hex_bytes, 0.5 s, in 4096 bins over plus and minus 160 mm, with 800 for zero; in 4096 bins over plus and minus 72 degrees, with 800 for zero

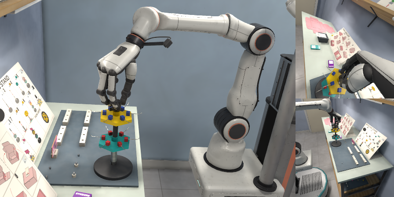R -61 438 969, 1 100 -3, -71 -1 -70, 20, tips 22 46 177, 34 85 178, 9 90 178, -14 58 82, -30 58 74. Base. Camera 721, 4 40 92, 100 -9 0

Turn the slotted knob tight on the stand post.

8028158007F77EFB7FF648008008008008008008008008007F58167F07FA80B7EB800800800
